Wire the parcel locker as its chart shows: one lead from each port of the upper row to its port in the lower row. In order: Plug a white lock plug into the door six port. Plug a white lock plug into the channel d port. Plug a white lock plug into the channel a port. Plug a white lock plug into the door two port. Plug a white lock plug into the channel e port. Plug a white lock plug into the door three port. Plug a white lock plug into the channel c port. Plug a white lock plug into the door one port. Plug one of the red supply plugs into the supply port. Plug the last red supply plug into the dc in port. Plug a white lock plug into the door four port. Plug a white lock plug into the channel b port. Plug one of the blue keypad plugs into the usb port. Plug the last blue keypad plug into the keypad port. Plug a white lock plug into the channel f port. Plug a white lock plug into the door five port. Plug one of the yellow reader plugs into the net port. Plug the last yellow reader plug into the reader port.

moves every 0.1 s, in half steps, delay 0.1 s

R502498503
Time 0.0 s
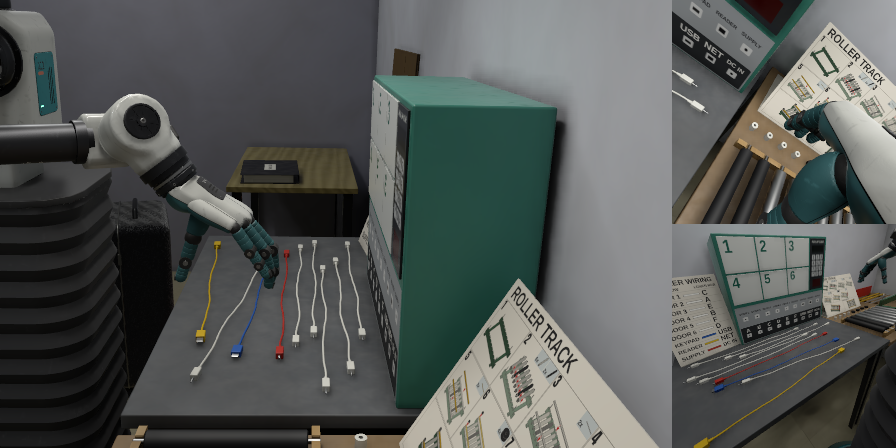C517 R464579457500600500600500503096t515488623i521606624m504606625r487607622l472604602e363531429

Rm500498500
Ri498500500m500481499r500489501l500498501
Ri496500500m500456485r500458494l502476507
Ri495500500m502445462r502437467l506446496
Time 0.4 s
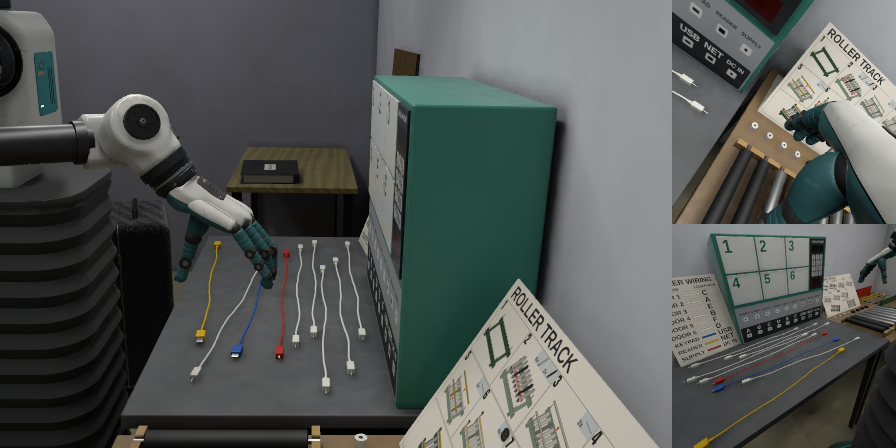C517 R464579457500600500600500503092t515488623i519606624m504584623r487590622l472598605e363532429

Rm502458456r503449447l507439468
Ri498500500m502482469r502476456l505461455
Rl501489465
Rm500499494r500500496l500501483
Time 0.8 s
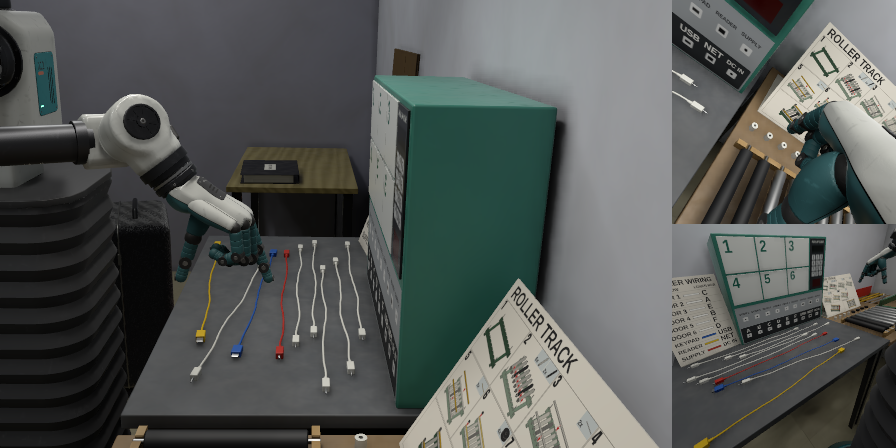C517 R464579457500600500600500503072t515488623i516605624m506544579r490539571l478538566e363532429

Rt500501500i500499500m500500495r500501495
R502488506t500511501i500489501r500501496l501500497
R503484508t500514501i500488501
R502488506t500515501i500485501e503484498
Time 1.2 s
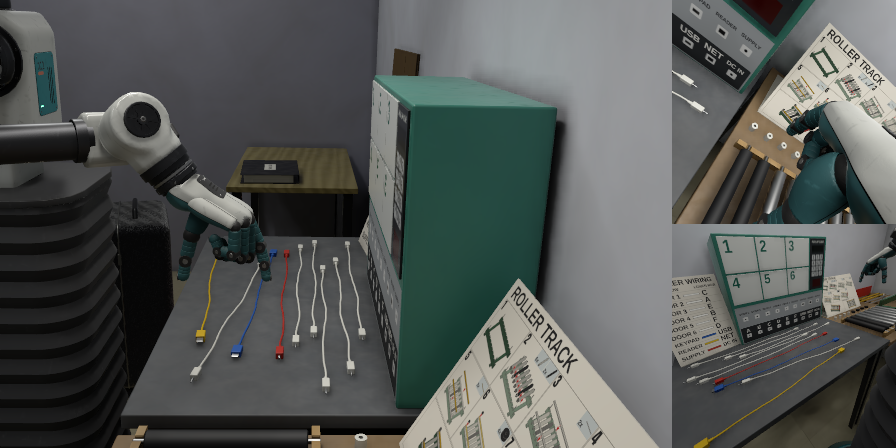C517 R464578457500600500600500503058t515497624i516595625m506544574r490540566l479539560e363531429

Rt500513500i500486500e501486497
Rt500513500i500487500
Rt500513500i500488500
Rt500512500i500488500
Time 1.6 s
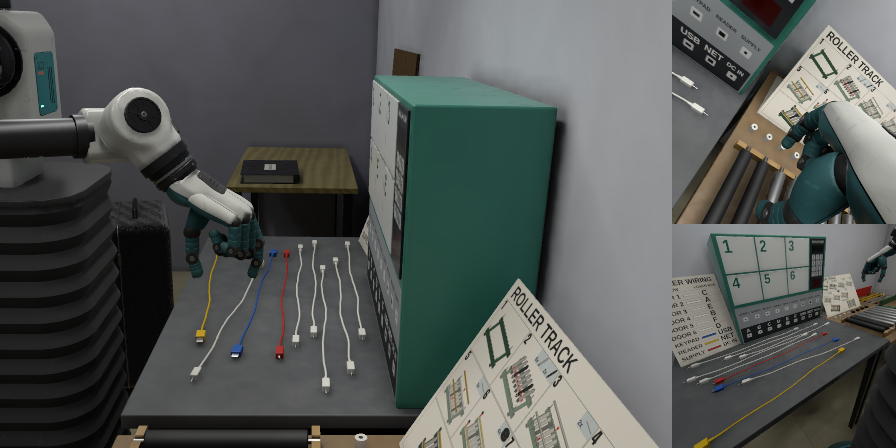C517 R464577457500600500600500503034t515513624i516579625m506544574r490540566l479539560e363530429

Rt500510500i500489500
Rt500508500i500495500
R501498504500498500500t500502500i499497500
R501500504500496500500t500503500
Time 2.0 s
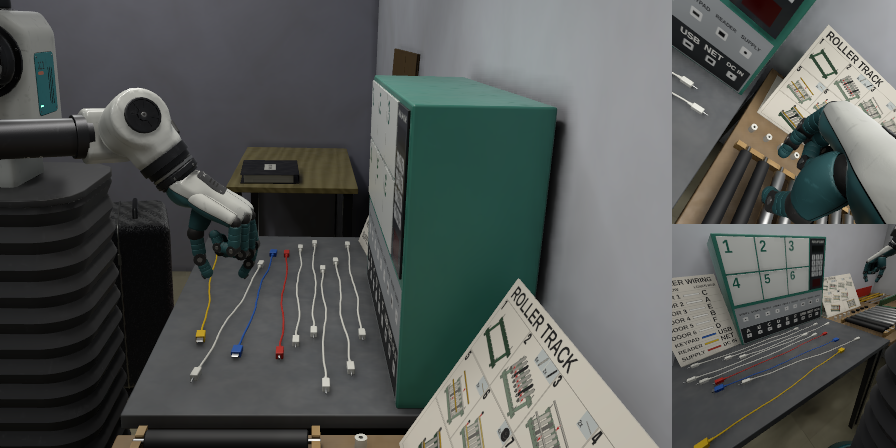C517 R464577457500600500600500504019t515523624i516570625m506544574r490540566l479539560e363529429

R500508507496492498500t500503499i500494499r500500499l500500499e498520504
R498516511493488497500t500502500i500499500e493540507
R495526518489482495500e489552512
R495532521487476492500e490556514
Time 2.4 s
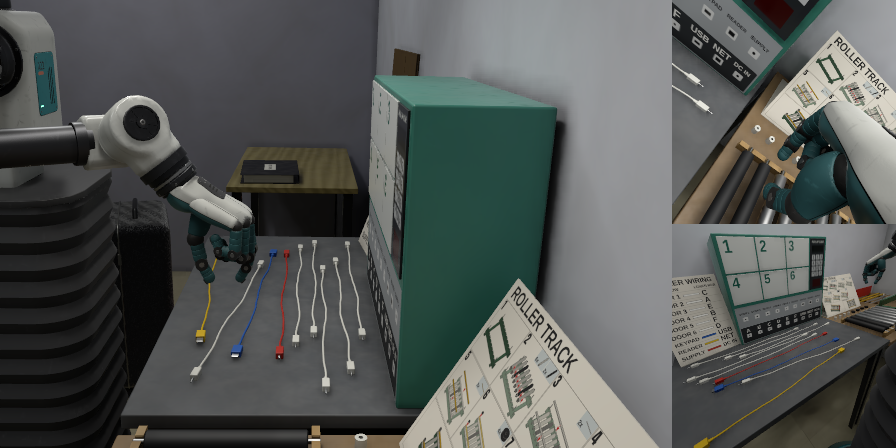C517 R463581459502600496599498512016t515525624i515568625m506544574r490540566l479539559e362536430

R494536523484472491500l500500501
R494540526482468491500
R492542530479468488500
R491542533478466486500
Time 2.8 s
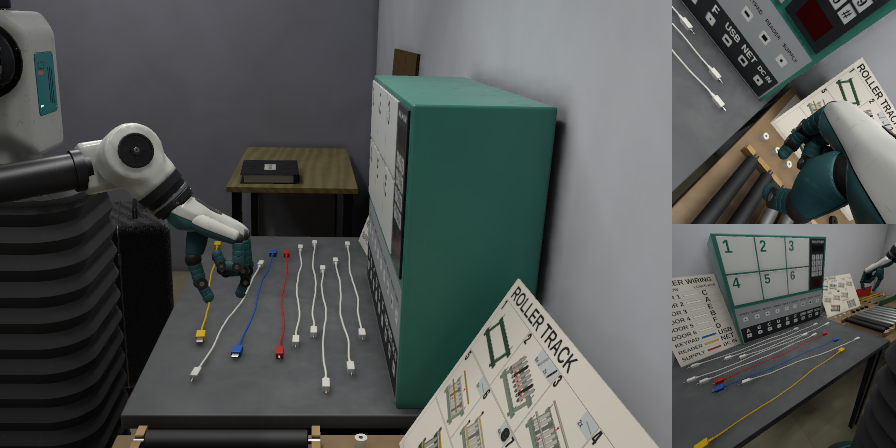C517 R462590463512598485594494534016t515525624i515569625m506544574r490540566l478539560e359552436

R491540533475468485500r500500501
R491538533473468485500
R489532534473472485500
R490528531473474485500
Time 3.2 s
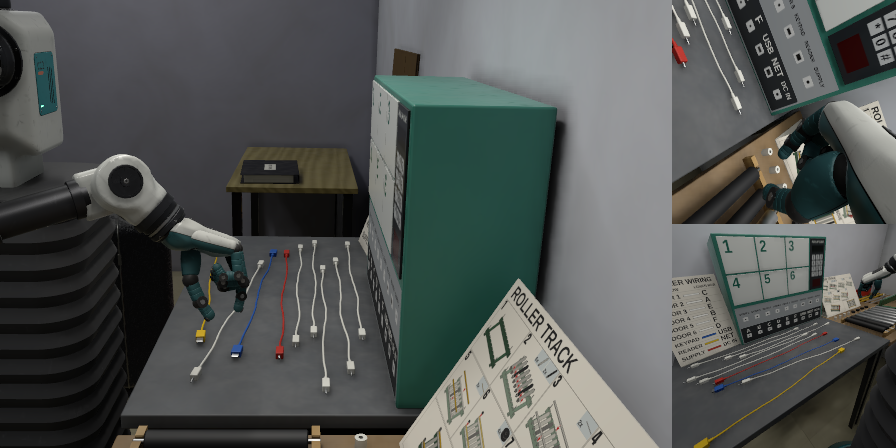C517 R461597469527592471583493555016t515525624i515569625m506544574r490540566l478539560e353569447

R490522528474478487500
R491518526476480490500
R491512523479484490500
R494510519483486493500
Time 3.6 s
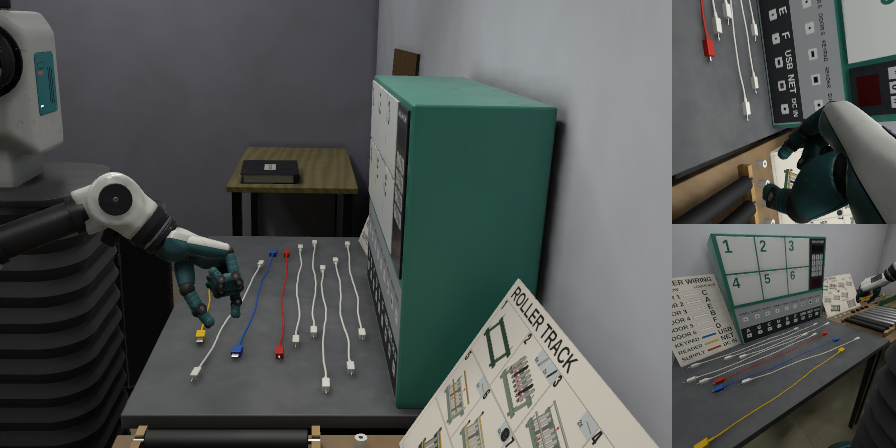C517 R459601473539583461574497568016t515525624i515569625m506544574r490540566l478539560e349581459

R496506515487490495500
R498504511491494497500
R497502507
R499498503497500499500
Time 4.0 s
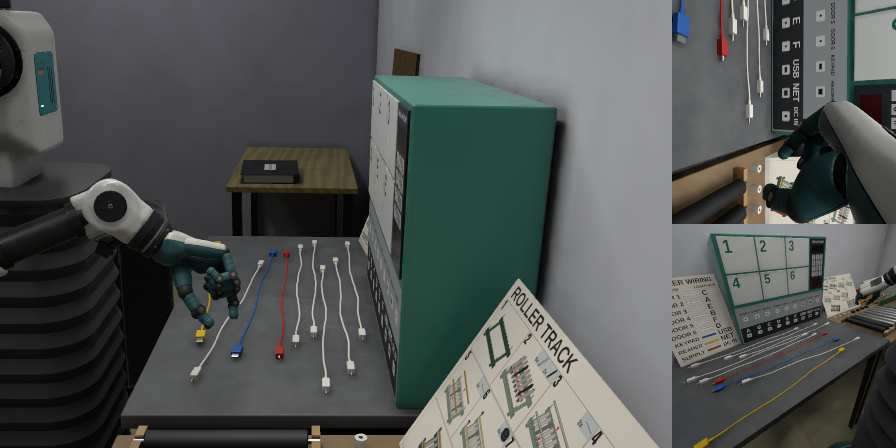C517 R458603475544579457570500571016t515525624i515569625m506544574r490540566l478539560e347584465

hold
hold
R501498504
hold
B500500502
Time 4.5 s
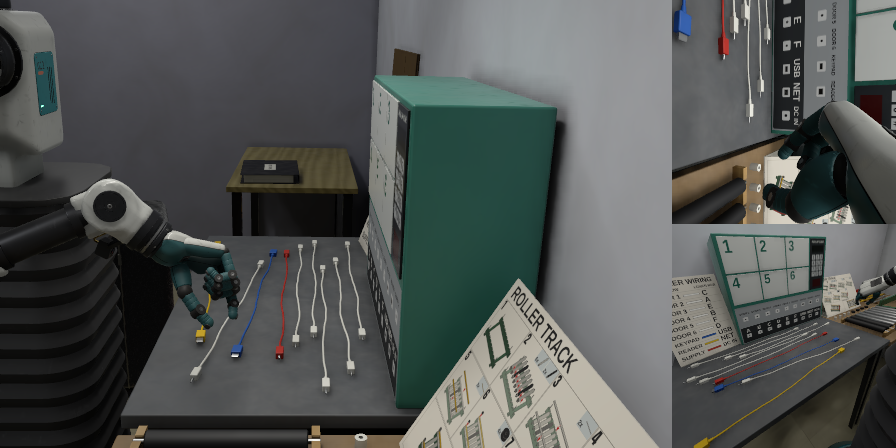C517 R458602475544579457570500571016t515525624i515569625m506544574r490540566l478539560e347585466

B501502511
B503505526
B505509542
B507512556
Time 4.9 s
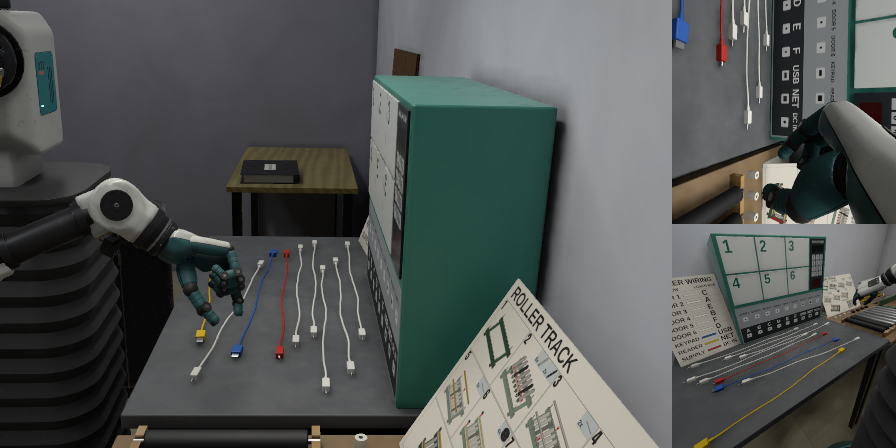C517 R462602482546579459566500575016t515525624i515569625m506544574r490540566l478539560e354585468

B508514566
B508514571
B507514570
B507514566
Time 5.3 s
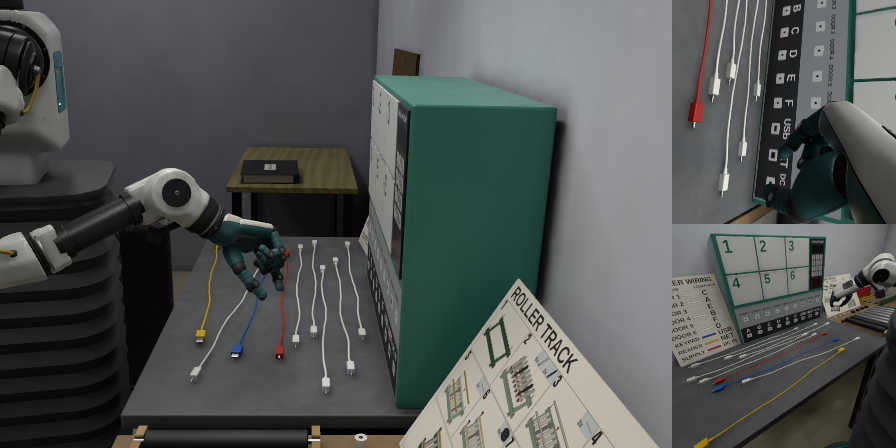C517 R478602511553579468551500586016t515525624i515569625m506544574r490540566l478539560e374585476

B506512557
B505509544
B503505528
hold
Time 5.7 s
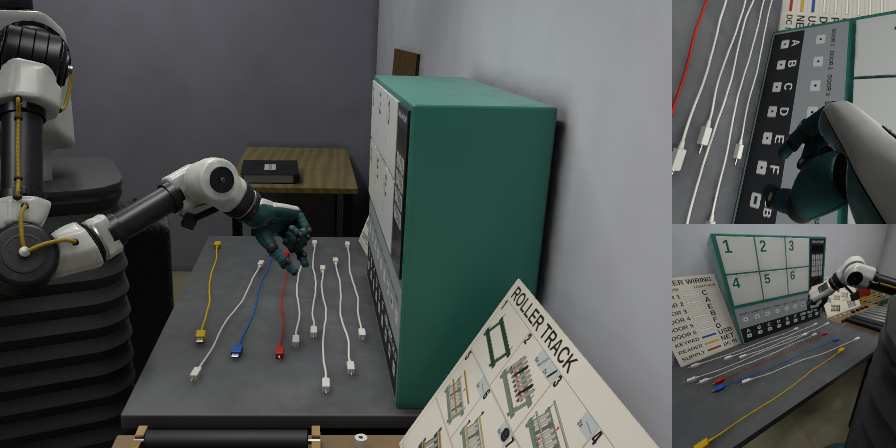C517 R485602535557579477538500593016t515525624i515569625m506544574r490540566l478539560e386585484

hold
hold
hold
hold
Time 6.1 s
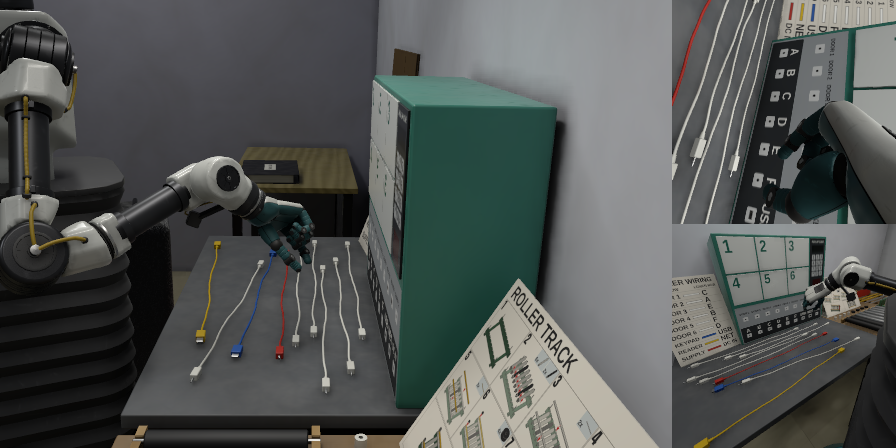C517 R485603536557579477537500593016t515525624i515569625m506544574r490540566l478539560e387585484

hold
hold
hold
R504500502500498500500
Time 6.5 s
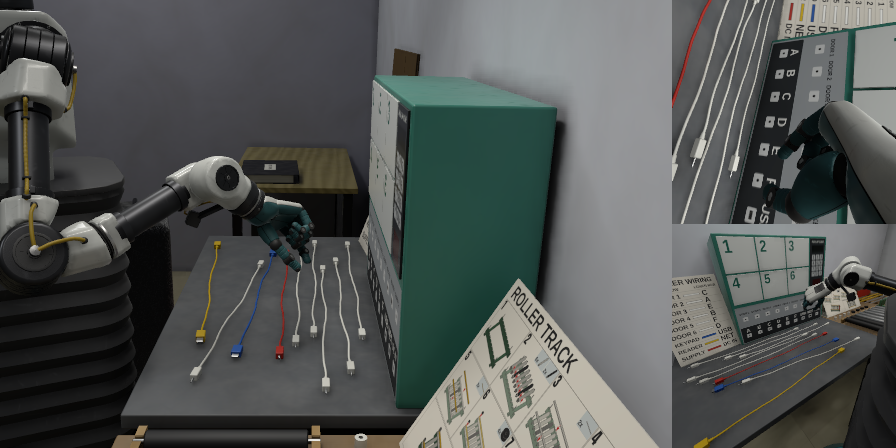C517 R485602536557579477537500593016t515525624i515569625m506544574r490540566l478539560e387585484

R521516502500490500500
R544534504500482500500
R561548504500474500500
R569552506500470500500
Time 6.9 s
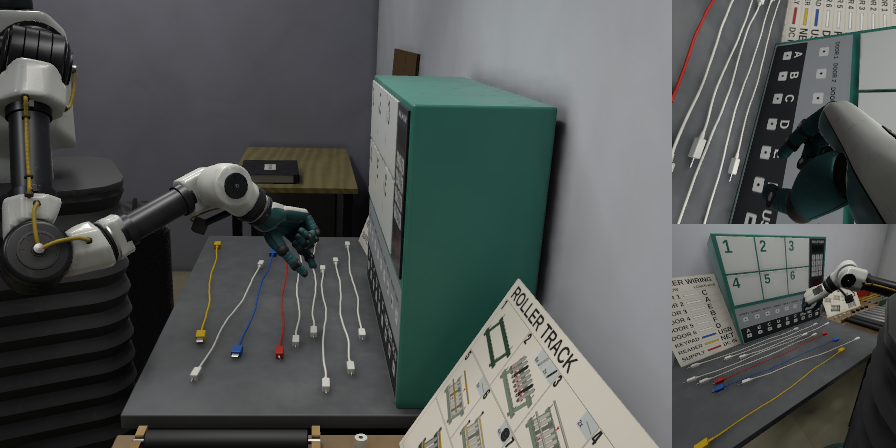C517 R491607537559579482528500596016t515525624i515569625m506544574r490540566l478539560e392584484

R574556505500468500500
R571556504500470500500
R567556505502472499500
R559556505502476499500
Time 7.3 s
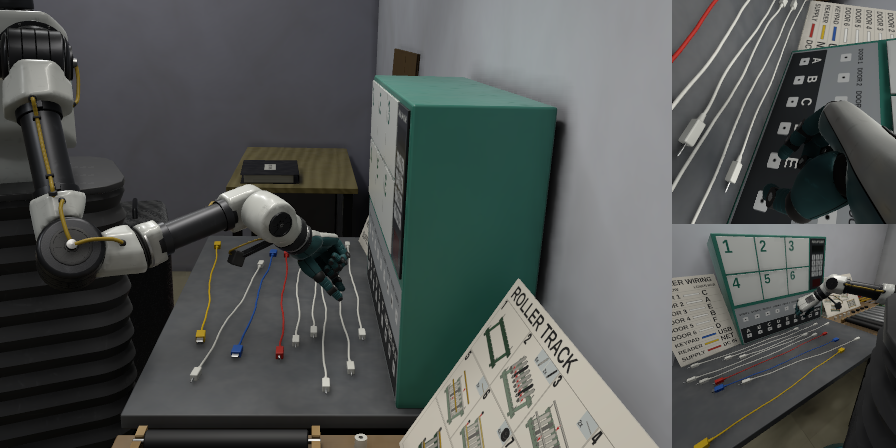C517 R507620538561579495507501600016t515525624i515569625m506544574r490540566l478539560e405584491

R544554504500486500500
R528550502500494500500
R511530502
hold
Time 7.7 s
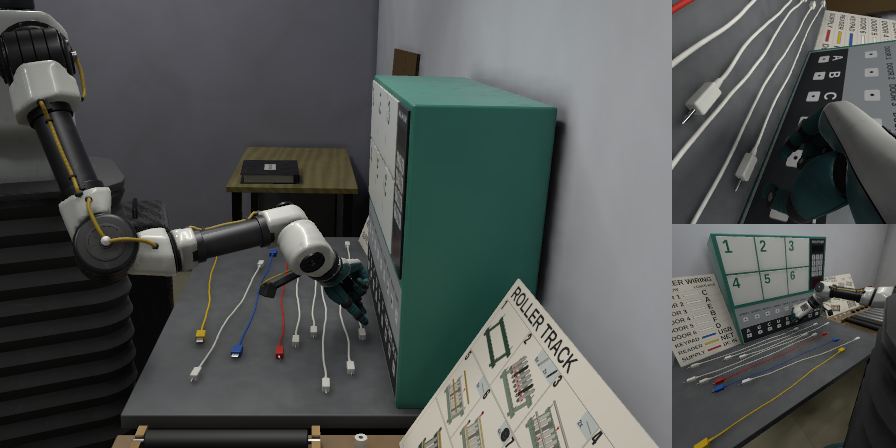C517 R515631538561579502498500600016t515525624i515569625m506544574r490540566l478539560e411584498

hold
hold
hold
hold
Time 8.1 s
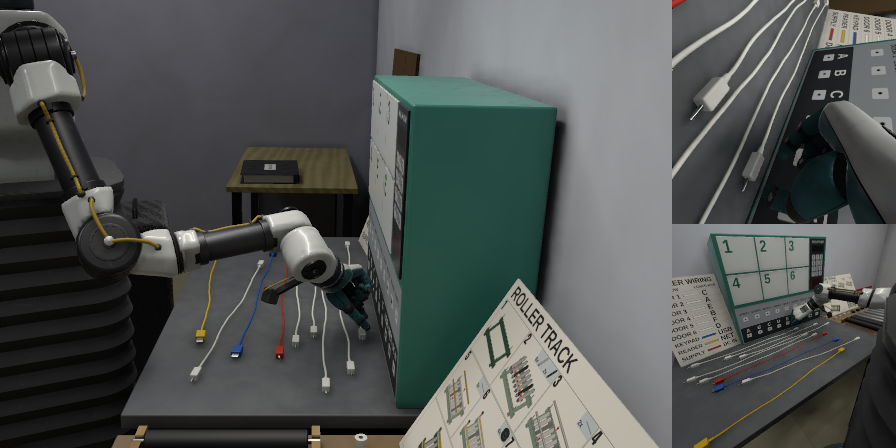C517 R515632538561579502498500600016t515525624i515569625m506544574r490540566l478539560e411584498

R498494501
hold
R497494502
hold
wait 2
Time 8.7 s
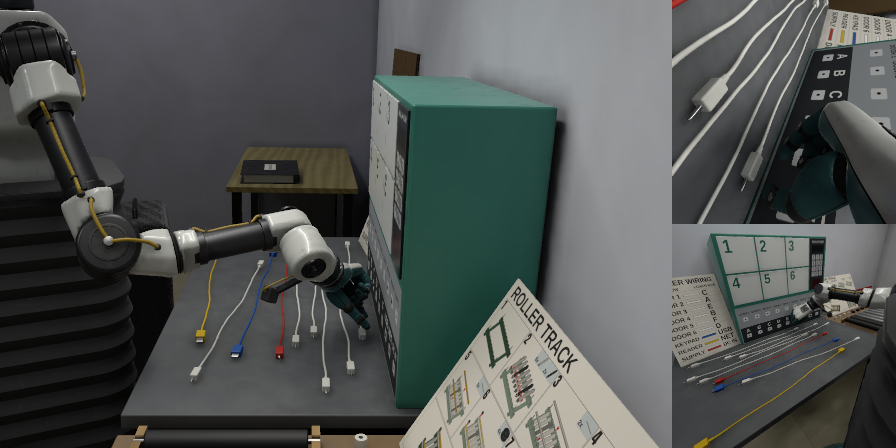C517 R515631538561579501498500600016t515525624i515569625m506544574r490540566l478539560e411584498

R508506502500496500500
R516514501500494500500
R516520501
R510520500499498498500
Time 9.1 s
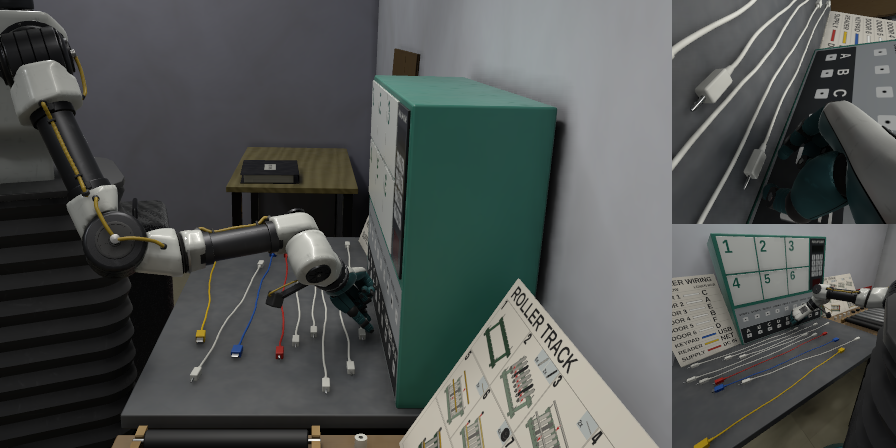C517 R518634538561579503495500600016t515525624i515569625m506544574r490540566l478539560e414584500

R504518499499498498500
R500514500
R498508501
R497500502
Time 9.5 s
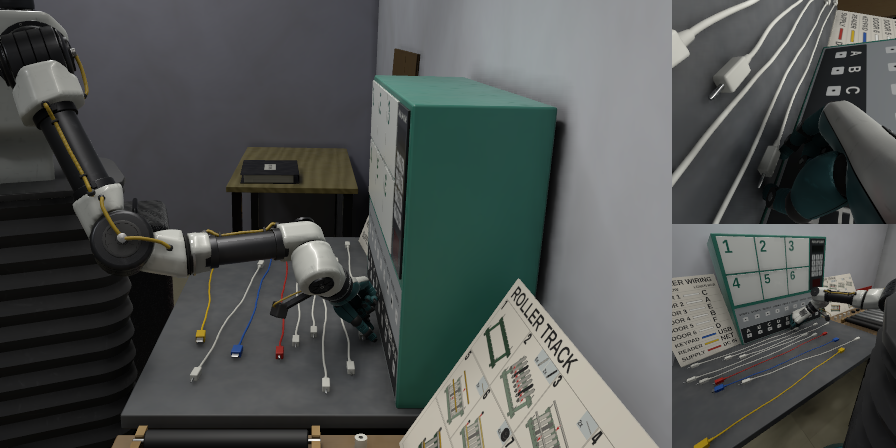C517 R519638538562578503494500600016t515525624i515569625m506544574r490540566l478539560e415584502

R493500500
R488500501500502500500
R484498501500504500500
R480498502500504500500
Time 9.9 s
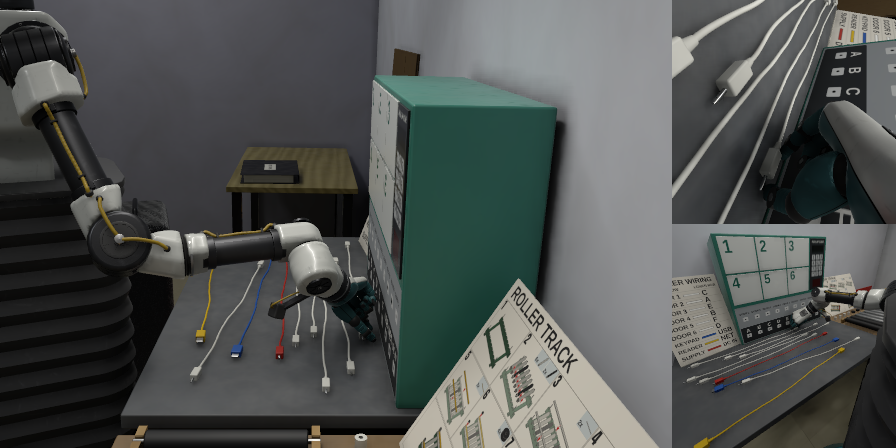C517 R517638538562578503496500600016t514525624i515569625m506544574r490540566l478539560e413585501

R477498501501506502500
R472498502498508501500
R470498502498508501500t501499500
R470496502500508500500
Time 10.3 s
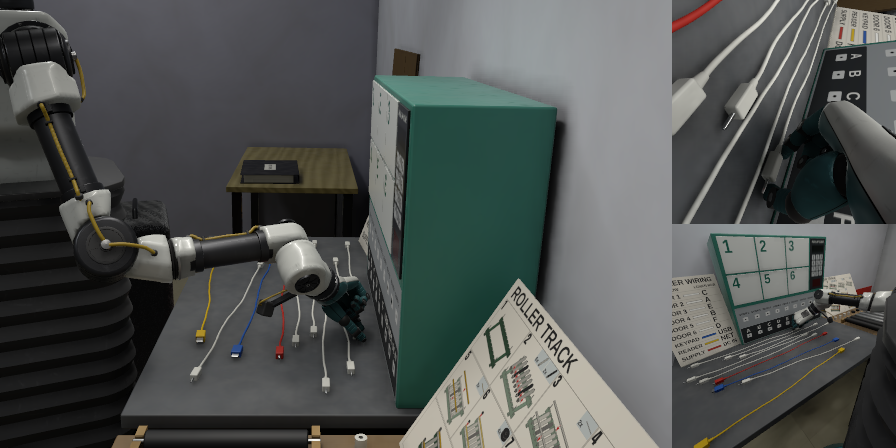C517 R512638538562579500500500600016t515525624i515569625m506544574r490540566l478539560e407587499

R481488501500506500500
R494478502
R504470502t500501500
R504472502
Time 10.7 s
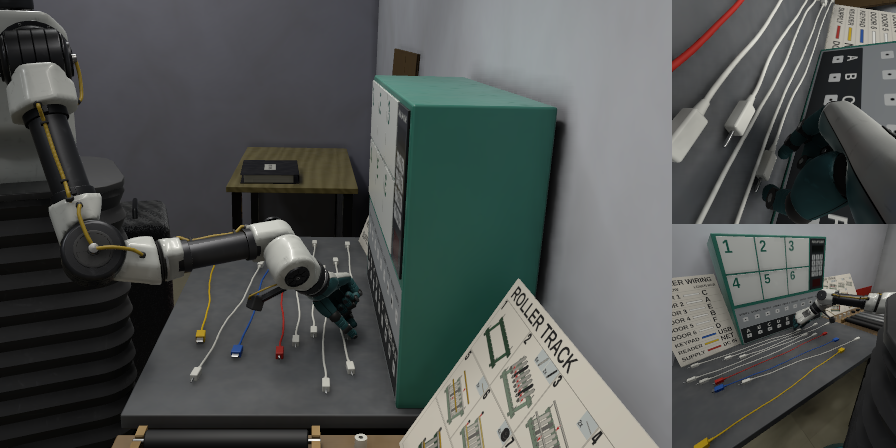C517 R510635538561579498503500600017t515524624i515569625m506544574r490540566l478539560e405587497

R503480501
R500490500
hold
hold
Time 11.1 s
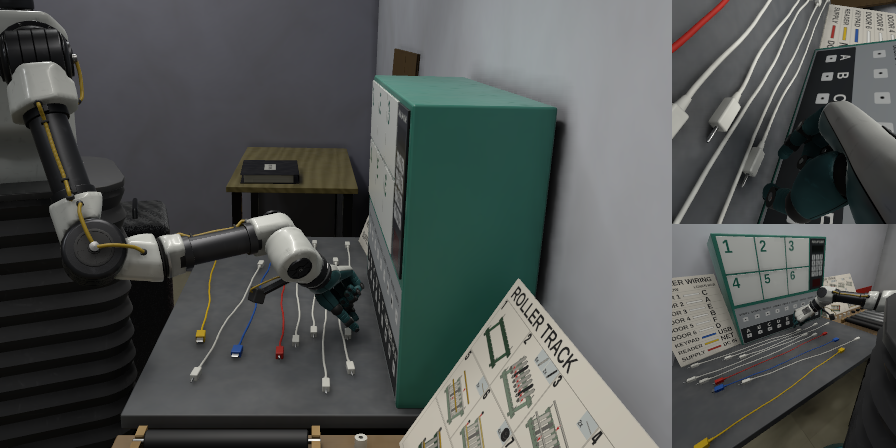C517 R510632538562579498503500600016t515525624i515569625m506544574r490540566l478539560e406586496

R497482495499510498500t500504500i500496500
R495468486498522497500t501508498i501492498m500500499r500500499l501500499
R494472480498532497500t500503500i500497500m500500501l501500500
R494488477497536495500t500509498i501491498m500500499r500500498l500500499
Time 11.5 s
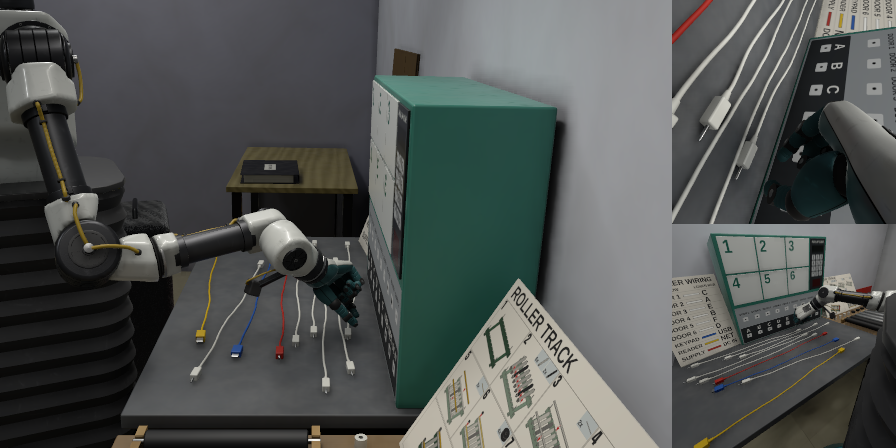C517 R510628535562578489516501599008t516531623i516563624m506543574r490540566l479539560e402587495

R494500477497540495500t499497501i499503501m500500501r500500501
R495500479497540495500t500507498i500493498m500500499r500500499l500500499
R499500484497540495500t500496501i499504501m500500501r500500501l500500501
R502498492495540496500t500497501
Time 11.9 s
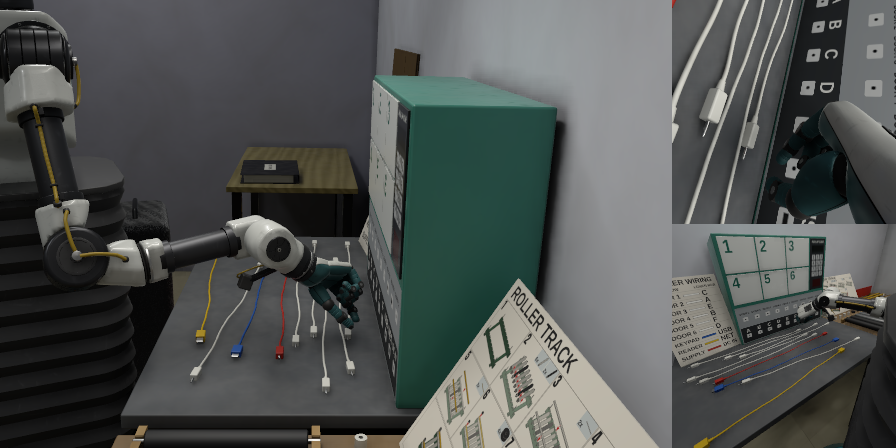C517 R509629529558576470543502590003t515534623i516560624m506543574r490540565l478539559e396591500

R502496499496540498500
R504492502497540499500l501500500
R505492507498540501500
R508490512498540501500
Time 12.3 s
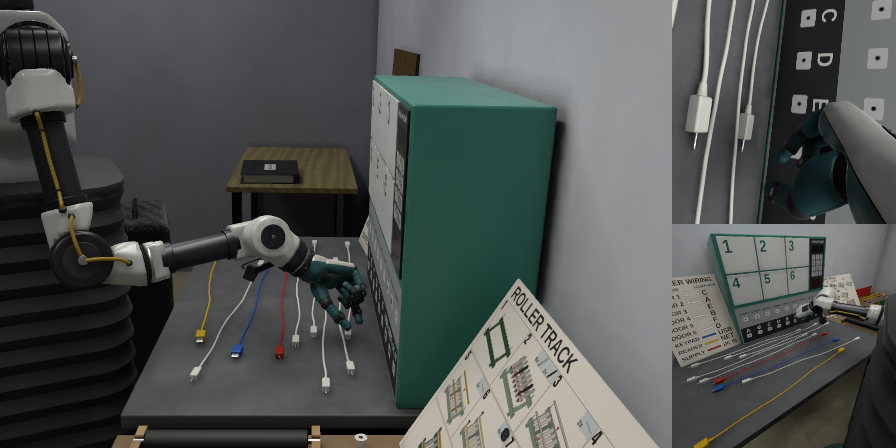C517 R510628529548575454567503574010t515529625i515564625m506544575r490540566l479539560e396594512

R507490514498540501500
R508488519498540501500
R508486522498540501500
R508486522498540501500
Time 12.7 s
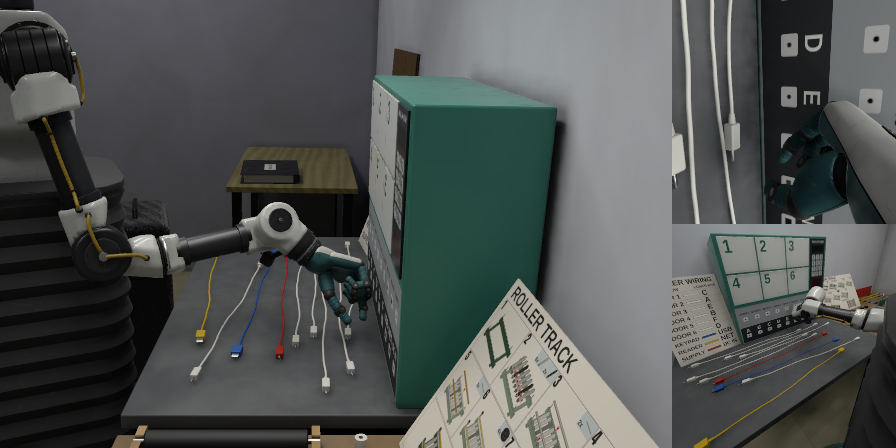C517 R511626531531575442585504552010t515529625i515564625m506544575r490540566l479539560e400595526

R508488522501538502500
R506488523503540501500
R503488525502540499500
R499490530499538498500
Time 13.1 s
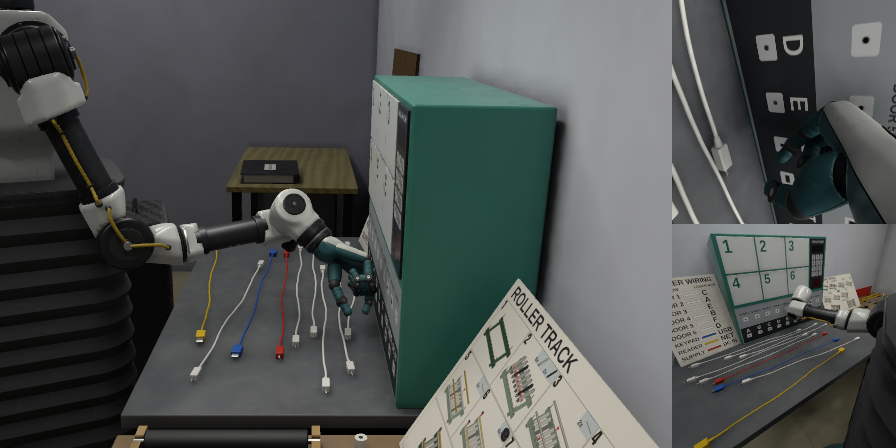C517 R512624536513576437597504525010t515529625i515564625m506544575r490540566l479539560e407592537

R491496540498538497500
R486504543498538494500
R486526536498528494500
R489544522498516497500
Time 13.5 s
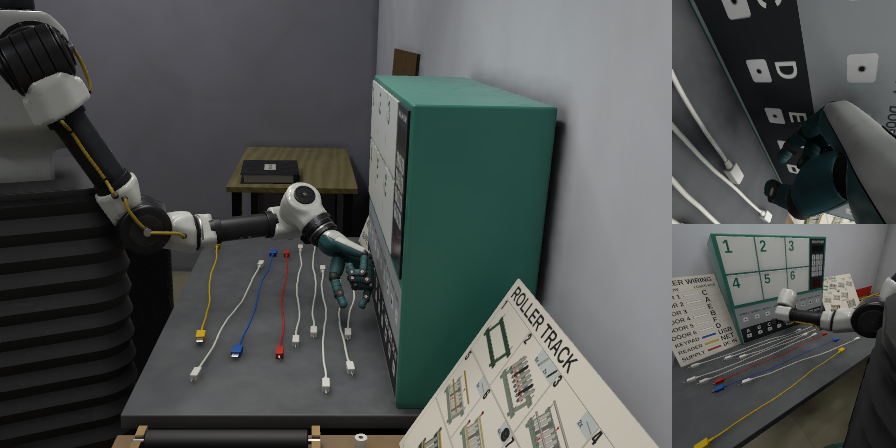C517 R510626544500576435600501500010t515529625i515564625m506544575r490540566l479539560e411588548

R494536509499506498500
hold
R498498501
hold
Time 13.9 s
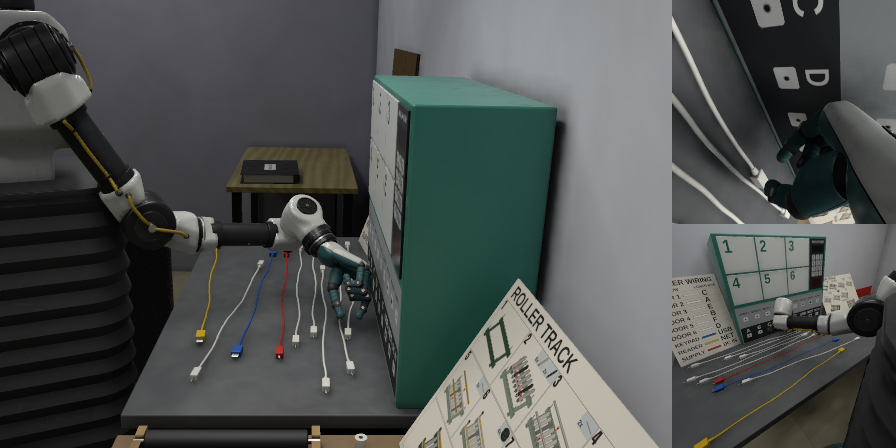C517 R509631545498575434600500498010t515529625i515564625m506544575r490540566l479539560e411588549

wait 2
R495508486
R493520476
R493528476500502500500
R495524489
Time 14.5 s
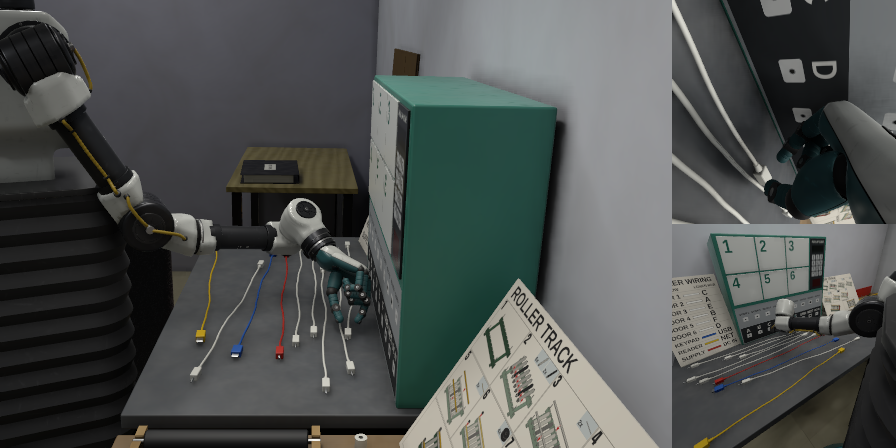C517 R508635541498575434600500498010t515529625i515564625m506544575r490540566l479539560e411589546

R496512498
R498502501
hold
hold
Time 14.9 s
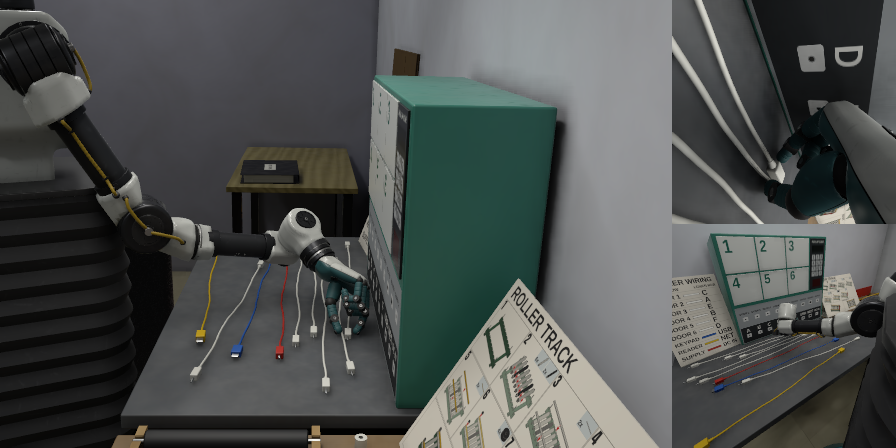C517 R508638541498575434600500497010t515529625i515564625m506544575r490540566l479539560e411588546

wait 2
R498498501
R498500501
R497502499
R497502499
R498496501
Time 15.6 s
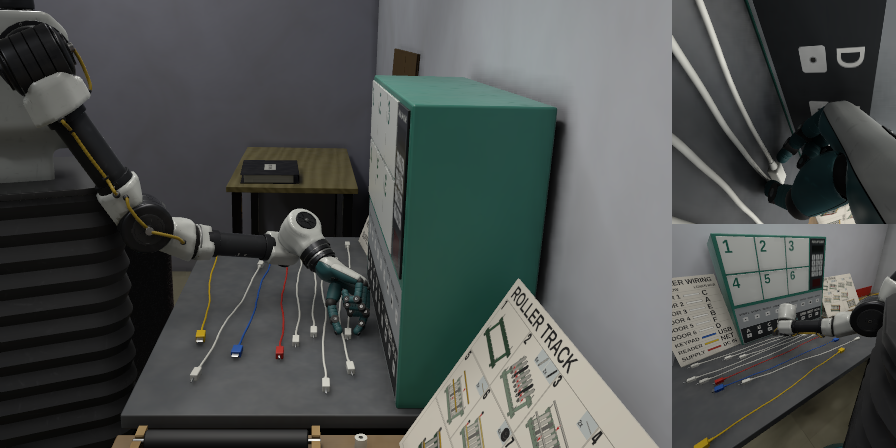C517 R508638541498575434600500497010t514529625i515564625m506544575r490540566l479539560e411588546

R497496499i500501500
hold
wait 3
R496500501t500505500i500496500
R496502501501498497500
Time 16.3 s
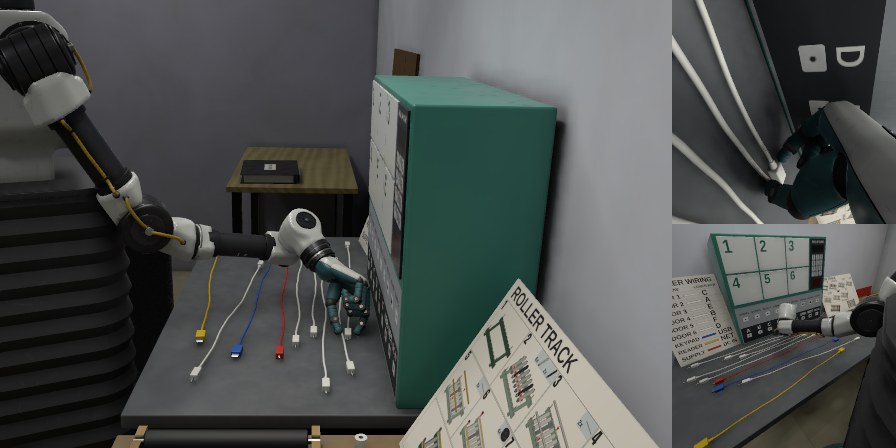C517 R508638540498575434600500497010t515529624i515565625m506544575r490540566l479539560e411588546

Rt500506500i500496500
R497502499500500500500t501506500i501494500
Rt501506500
Rt501506500i501493500
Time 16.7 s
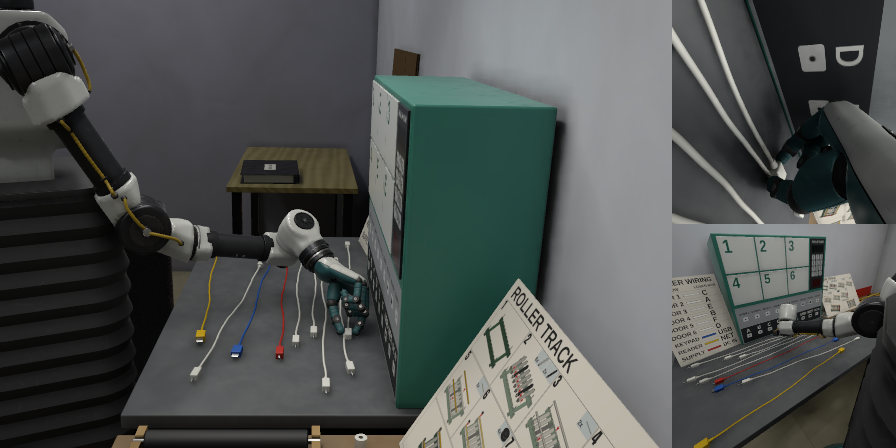C517 R508638541499575434600499498003t514535625i515562626m506543575r490540566l479539560e411589546

Rt501503499i501496499
Rt501508498i501491498m500500499r500500499l500500499
Rt501514496i502485496m500500497r500500497l500500498
Rt502516495i503483495l501500497
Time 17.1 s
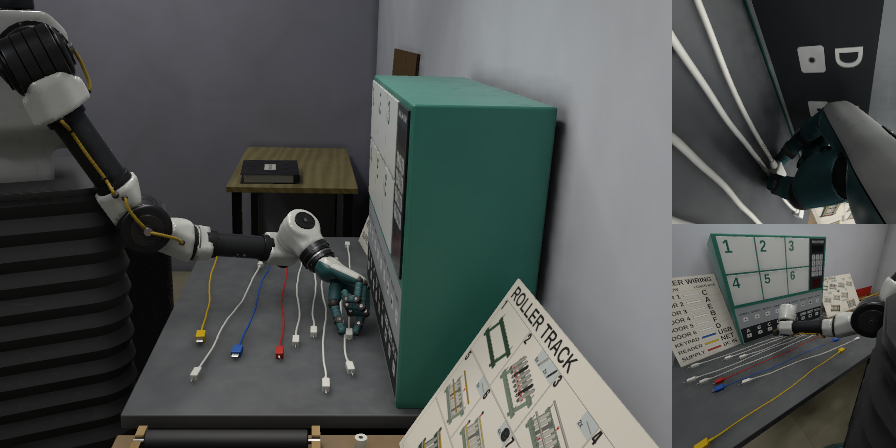C517 R509638541499575434600499498001t514536625i515560627m506544574r490540566l479539559e411589546

Rm500500497r500500497
Rt502516495i503483494m500500497r500500497l501501497
Rm500500497r500500497
R496498501501500502500t502518494i503481493m500500497r500500497l500500498
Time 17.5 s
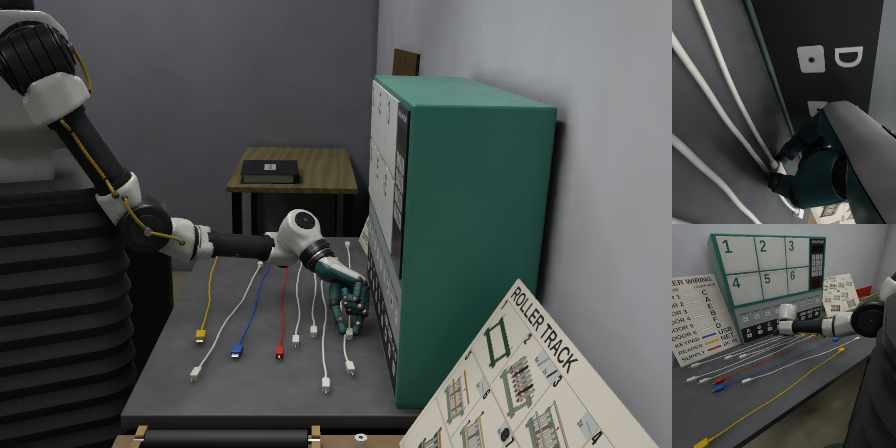C517 R509638541499575434600499498000t514537625i515560627m506544570r490540561l479540555e411589546

R500478507507496503500t503522492i504477491m500500497r500500497l500500498
R507456510513490505500m500500497l500500498
R513442494522484507500t502517494i503482494m500500497r500501497l500501498
R515440473526478509500t502512496i502487496m500500497l500501498
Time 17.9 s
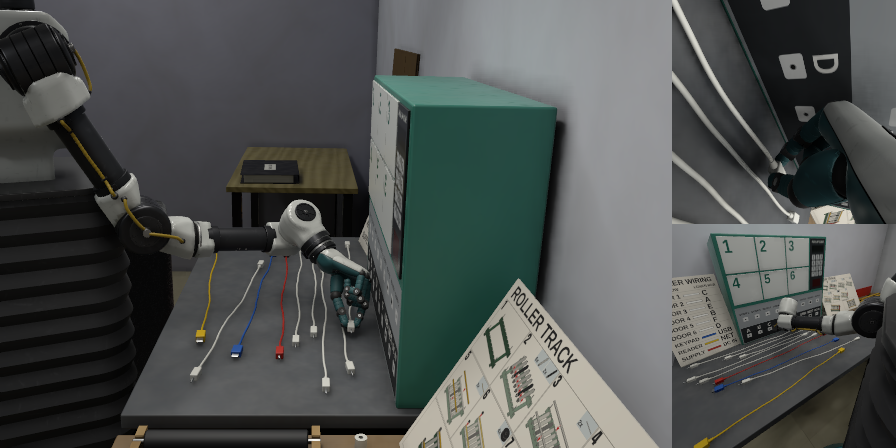C517 R510631541500581441600502504000t514537625i515559627m506544566r490540558l479540553e410589544

R508448465522472507500t502513496i502486496m500500497
R500454471516466506500t502515495i503484494m500501498r500501499l500501499
R490464482509462503500t502517494i503482493m500501498r500502499
R486466490506462501500t502519493i503480492
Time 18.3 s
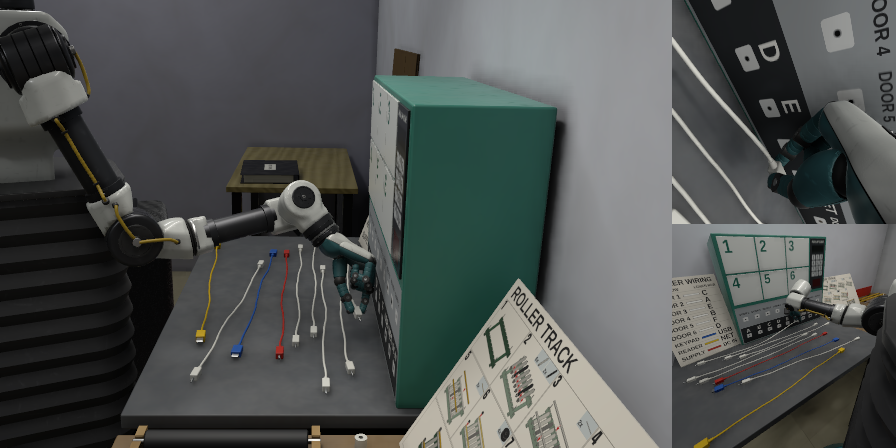C517 R511623535509588453596505528000t514537625i516559626m506545563r490541556l478541551e409592531

R481470494503462501500t502517494i503483494
R481472494500462500500t502516495i503485495r499501499
R479476495499462498500t502514496i502487496
R479478495498462497500t502513496
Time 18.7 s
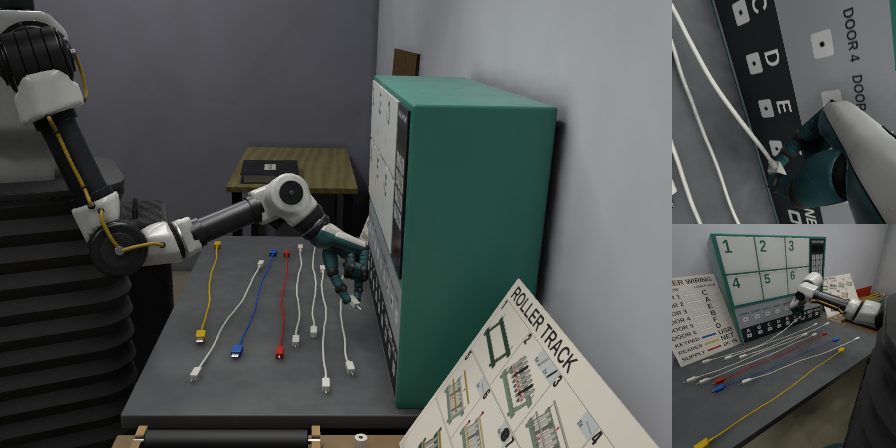C517 R508617534522588458585504553000t514537625i516559627m506545563r490543556l478542551e405593521

R479478495498460497500
R481478496499462496500i502486496
R481476494499462496500
R483476493499462496500t502515495i503484495
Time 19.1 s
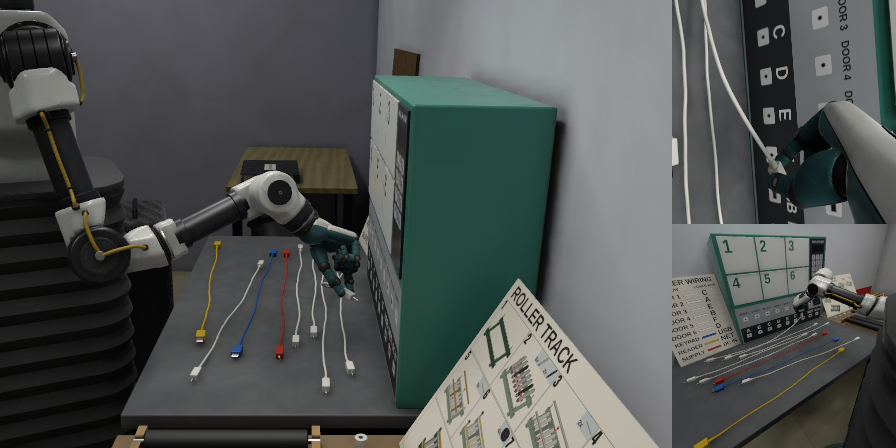C517 R505613533536586464567503574000t514537625i515560627m506545562r490543556l478542551e401592508

R485474489498462494500t502517494i503482493
R486474487498462494500t502519493i503480492
R488474486498462494500t503521493i504479492
R490474485499462491500t503523491i504477491
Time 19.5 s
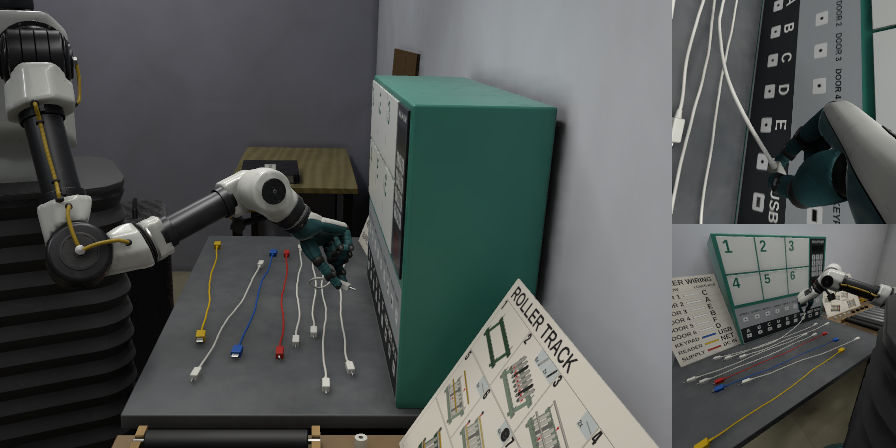C517 R502608531548584475544502590000t514537625i516559627m506545562r490543556l478542551e401585489

R491474484499462491500
R493472483498462489500
R498474482499464488500t508520492
R503478483500464490500t511519493i496478490
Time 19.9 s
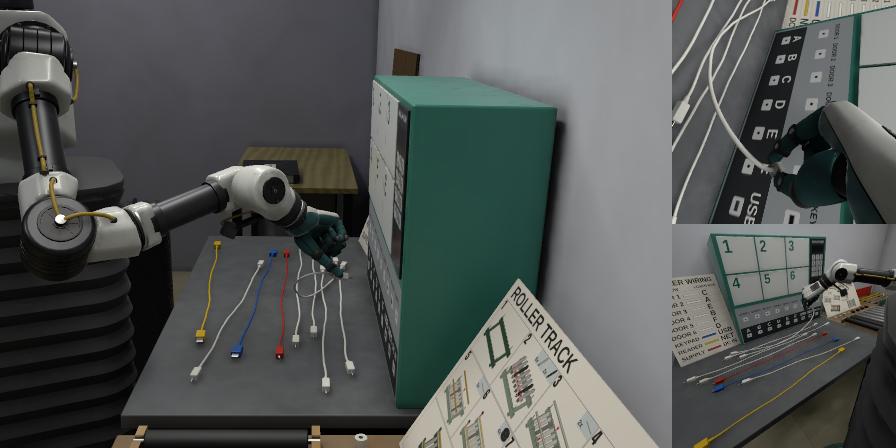C517 R502603528560579488518501598000t509541623i524557627m506545562r490543556l478542551e402568469

R518488495502464492500t513517494i496479491
R533500509502468492500t514519493i498477490
R546514524503480493500t512518495i502485495
R547526533t505516495i502487496
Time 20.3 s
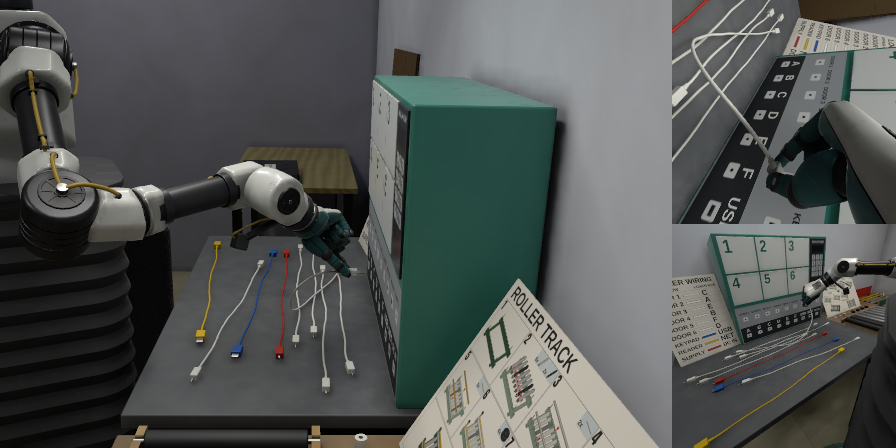C517 R508603529565576502497500600000t519536626i516558626m506545562r490543556l478542551e408565469

R529520528t499514496i502489497
Rt497515495i502486495
Rt497512496i502487496
R497496499
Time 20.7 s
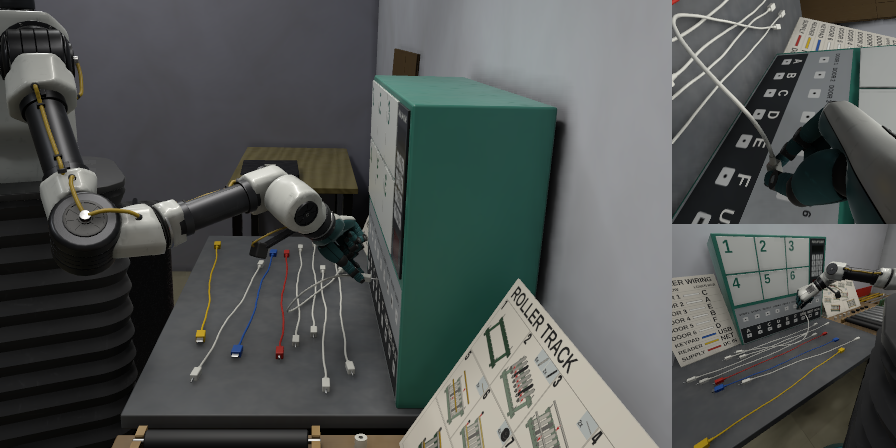C517 R512606532565576503497499600000t517537625i515560627m506545562r490543556l478542551e410572478

R498496501
hold
hold
R501496502499496498500t501511496m500500501r500500501
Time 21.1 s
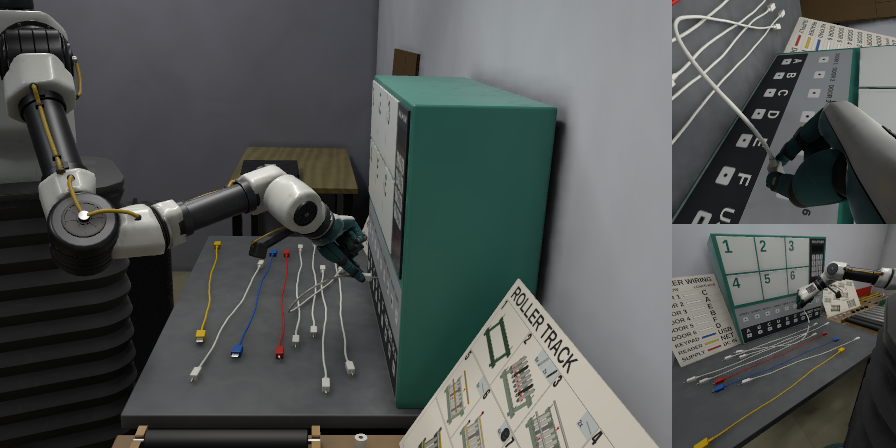C517 R512606532565576503497499600000t516537625i515560627m506545562r490543556l478542551e410572478

R502494499501490497500t501511497i502488497
R503492498501486497500t501510497m500500502l501500501
R505494497501486497500t500510497i502489497r500500501
R506494498501490497500m500499502r500500502l501499501
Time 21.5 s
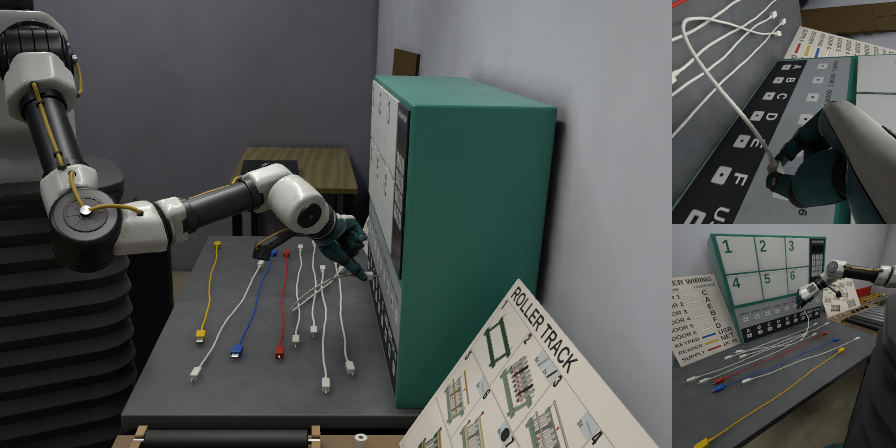C517 R513606532566574508488499599001t516536625i516560627m506545564r490543557l479542552e412570476

R506494501l500499501
R508496504500498500500i501490497r500499501
R509498503m500500501l500500501
R509498503
